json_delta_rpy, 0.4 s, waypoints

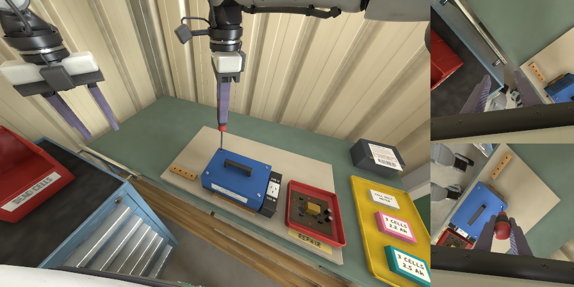R 507 41 258, 0 0 -100, 97 25 0, 29. L 399 350 257, 0 0 -100, 68 -74 0, 53. Base. Head 8 45. Camera 150 11 497, 70 10 -71, 14 -99 0

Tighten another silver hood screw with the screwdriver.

{"right": {"position": {"x": -1.3, "y": 0.1, "z": 11.1}, "rotation": {"roll": -0.1, "pitch": 0.0, "yaw": 7.9}, "grip": 0.00}, "left": {"position": {"x": 0.5, "y": -0.3, "z": -0.3}, "rotation": {"roll": 0.0, "pitch": 0.2, "yaw": -0.2}, "grip": 0.41}}
